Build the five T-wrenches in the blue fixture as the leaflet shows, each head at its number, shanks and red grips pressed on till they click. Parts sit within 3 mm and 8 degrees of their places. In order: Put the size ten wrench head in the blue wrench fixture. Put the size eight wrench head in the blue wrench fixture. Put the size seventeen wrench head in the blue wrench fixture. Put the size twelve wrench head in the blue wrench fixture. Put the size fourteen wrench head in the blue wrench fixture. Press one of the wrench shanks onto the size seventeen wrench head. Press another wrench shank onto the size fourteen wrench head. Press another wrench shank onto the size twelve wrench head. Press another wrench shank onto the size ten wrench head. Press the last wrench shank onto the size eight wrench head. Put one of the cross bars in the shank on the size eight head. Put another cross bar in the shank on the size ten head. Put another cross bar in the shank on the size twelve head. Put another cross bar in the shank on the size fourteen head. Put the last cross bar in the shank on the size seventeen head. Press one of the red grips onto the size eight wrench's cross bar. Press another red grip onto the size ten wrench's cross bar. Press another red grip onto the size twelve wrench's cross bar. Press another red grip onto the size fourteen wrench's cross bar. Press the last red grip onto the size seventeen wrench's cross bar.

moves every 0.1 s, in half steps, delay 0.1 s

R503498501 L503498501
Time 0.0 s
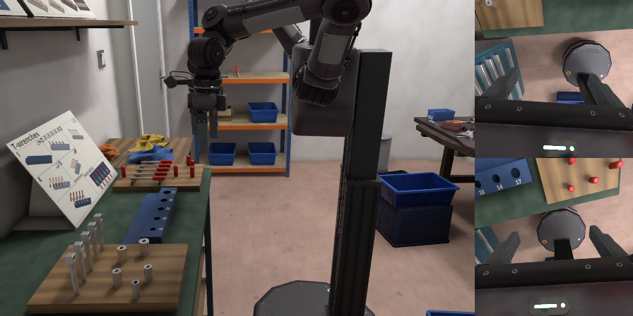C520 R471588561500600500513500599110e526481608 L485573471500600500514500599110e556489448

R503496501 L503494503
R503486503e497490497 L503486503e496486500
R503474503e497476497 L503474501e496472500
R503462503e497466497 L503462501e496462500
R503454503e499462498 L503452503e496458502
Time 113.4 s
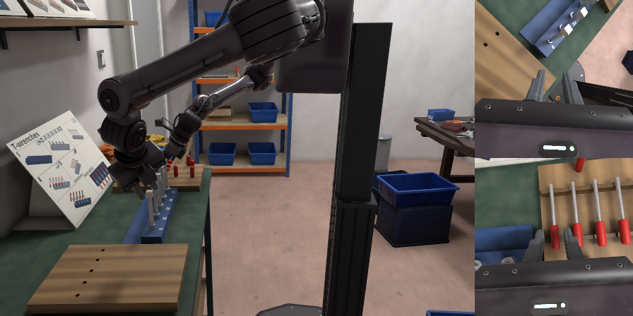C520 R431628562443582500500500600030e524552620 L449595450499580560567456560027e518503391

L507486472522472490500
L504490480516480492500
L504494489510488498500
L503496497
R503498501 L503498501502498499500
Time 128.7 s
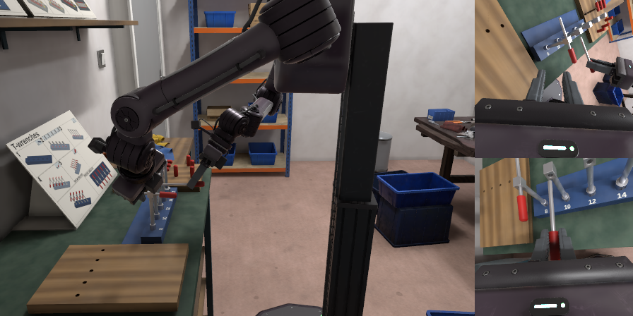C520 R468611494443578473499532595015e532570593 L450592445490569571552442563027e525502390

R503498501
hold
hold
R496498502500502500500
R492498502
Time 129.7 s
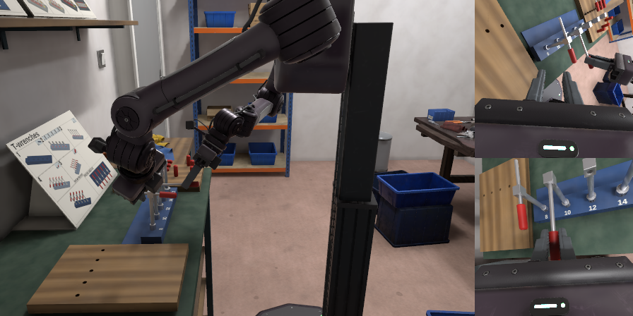C520 R463611494443578473499532595015e533570590 L451592445490569571552442563027e525502390

R454498501
R453498502
R456498500498500501500
R470498501
R486498502
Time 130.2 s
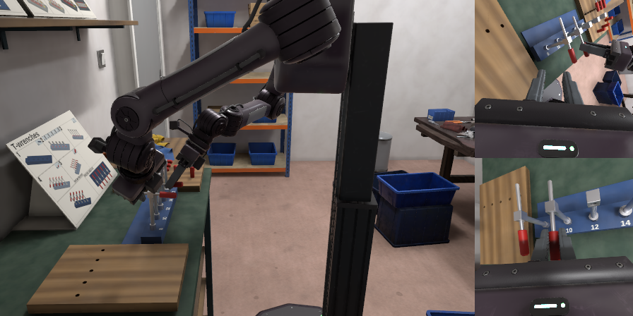C520 R451611493443578473499533595015e532571584 L450592445490569571552442563027e525502390

hold
hold
R501498502
hold
hold
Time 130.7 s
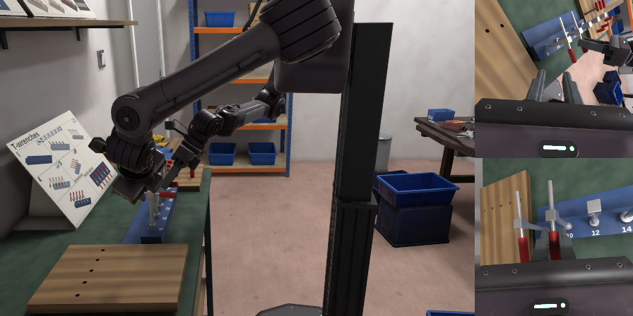C520 R449611494443577473499533595015e532571584 L451592445490569571552442563027e525502390

hold
R503498501499500507500
R503500501499500512516e480490518
R503500503500500509500
R502500504
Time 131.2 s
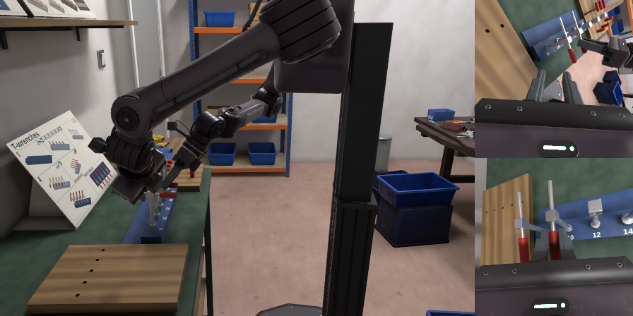C520 R449612494438574473497533594020e530570587 L451592445490569571552442563027e525502390

hold
hold
hold
hold
R522476510
R538458525
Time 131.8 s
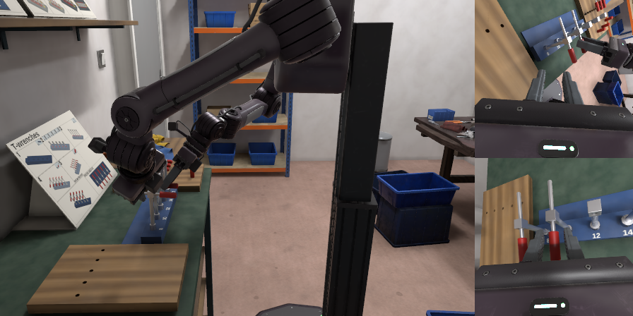C520 R451610494438574473497533594031e530570588 L450592445490569571552442563027e525502390

R525462559504500498500
R504476591508500498500
R488486607508500498500
R478492611510500498500
R476496610510500498500
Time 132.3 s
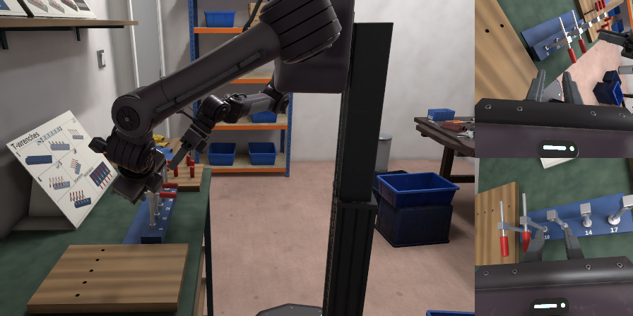C520 R451603518440576477498527596031e542570600 L451592445490569571552442563027e525502390

R476498610511502499500e540500519
R474502611511502499500e530498517
R472506612511500499500e524498509
R473514609512500497500e516498506
R472522607512502497500
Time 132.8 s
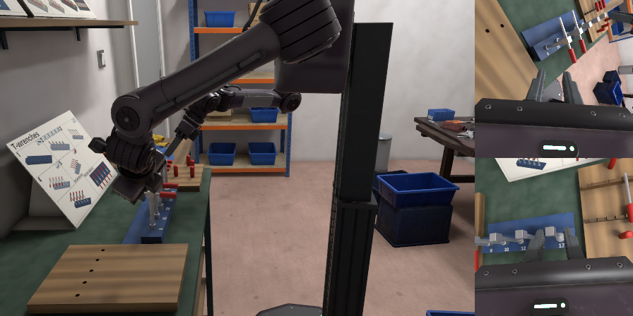C520 R443605548441579486498517599031e551569605 L451592445490569571552442563027e525502390

R471532604513502499500
R470542602513500499500
R469546600514500498500
R470550593514502498500
R477556574511500499500
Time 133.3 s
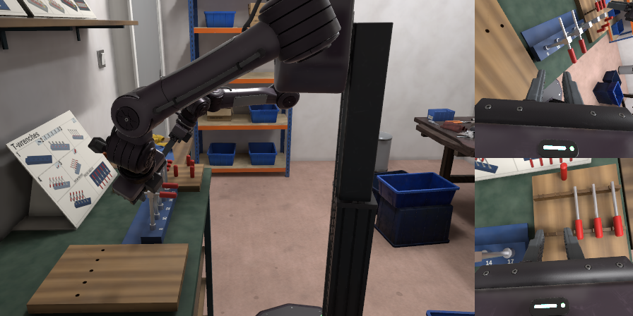C520 R434617576442582496499504600031e548566611 L451592445490569571552442563027e525502390

R485558553506500499500
R494548529
R500530509503500501500
R504514500
hold
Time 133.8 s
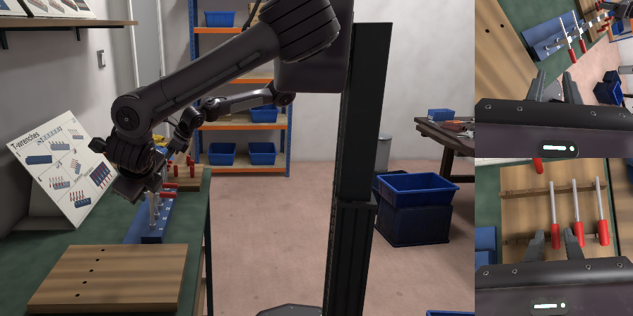C520 R431628583442582499499500600031e546565612 L451592445490569571552442563027e525502390

hold
hold
R490518502
R479534503
R479528503
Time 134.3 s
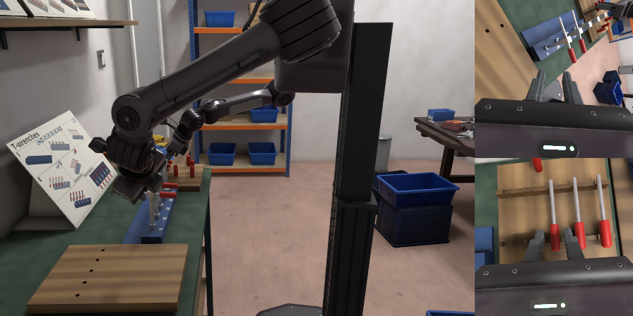C520 R429632583443582499499500600031e544565610 L451592445490569571552442563027e525502390

R488518503
R496508502
hold
R503498501
R503498501500500500470
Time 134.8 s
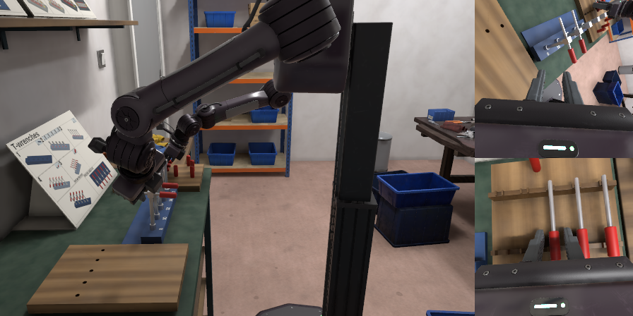C520 R427635583442582499499500600031e542566609 L451592445490569571552442563027e525502390

R501500502
hold
hold
hold
hold
